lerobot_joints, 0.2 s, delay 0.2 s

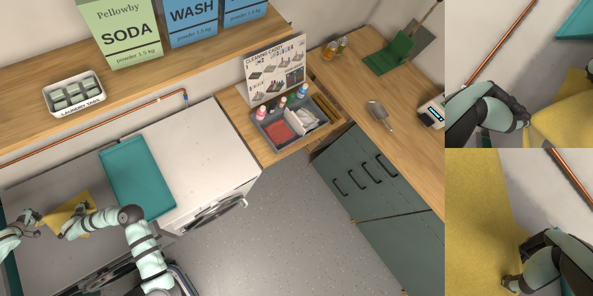R joints 97 34 -99 83 77 -79 124, 610 -72 17, 2 -1 -100, 96 -29 3, 29, tips 13 18 105, 17 61 106, 4 60 105. L joints 107 42 -96 76 94 -55 64, 657 64 138, 2 -1 -100, -96 28 -2, 0, tips 12 -35 105, 19 -40 105, 3 -40 105. Torso joints 223. Base. Camera 116 -453 1234, 28 -27 -92, -60 -80 4
{"right_j1.pos": 97.1, "right_j2.pos": 34.5, "right_j3.pos": -98.5, "right_j4.pos": 83.3, "right_j5.pos": 76.8, "right_j6.pos": -79.2, "right_j7.pos": 123.8, "right_grip.pos": 37, "right_thumb_x.pos": 12.8, "right_thumb_y.pos": 18.4, "right_thumb_z.pos": 104.7, "right_index_x.pos": 17.5, "right_index_y.pos": 60.7, "right_index_z.pos": 105.6, "right_middle_x.pos": 3.6, "right_middle_y.pos": 60.2, "right_middle_z.pos": 105.2, "left_j1.pos": 106.9, "left_j2.pos": 42.4, "left_j3.pos": -95.9, "left_j4.pos": 75.7, "left_j5.pos": 94.4, "left_j6.pos": -54.9, "left_j7.pos": 64.1, "left_grip.pos": 0, "left_thumb_x.pos": 12.2, "left_thumb_y.pos": -35.2, "left_thumb_z.pos": 104.8, "left_index_x.pos": 18.6, "left_index_y.pos": -39.6, "left_index_z.pos": 104.6, "left_middle_x.pos": 3.0, "left_middle_y.pos": -39.7, "left_middle_z.pos": 105.3, "t1.pos": 223.4, "forward.pos": 0.0, "left.pos": 0.0, "turn_left.pos": 0.0}

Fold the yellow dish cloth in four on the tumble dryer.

{"right_j1.pos": 96.5, "right_j2.pos": 34.0, "right_j3.pos": -98.6, "right_j4.pos": 82.8, "right_j5.pos": 76.1, "right_j6.pos": -78.8, "right_j7.pos": 123.9, "right_grip.pos": 38, "right_thumb_x.pos": 12.8, "right_thumb_y.pos": 17.5, "right_thumb_z.pos": 104.6, "right_index_x.pos": 17.4, "right_index_y.pos": 60.6, "right_index_z.pos": 105.6, "right_middle_x.pos": 3.6, "right_middle_y.pos": 60.3, "right_middle_z.pos": 105.1, "left_j1.pos": 106.8, "left_j2.pos": 42.3, "left_j3.pos": -95.9, "left_j4.pos": 75.5, "left_j5.pos": 94.5, "left_j6.pos": -54.9, "left_j7.pos": 63.9, "left_grip.pos": 0, "left_thumb_x.pos": 13.2, "left_thumb_y.pos": -46.2, "left_thumb_z.pos": 100.6, "left_index_x.pos": 17.1, "left_index_y.pos": -33.2, "left_index_z.pos": 101.8, "left_middle_x.pos": 3.4, "left_middle_y.pos": -35.5, "left_middle_z.pos": 103.0, "t1.pos": 223.3, "forward.pos": 0.1, "left.pos": 0.1, "turn_left.pos": 0.0}
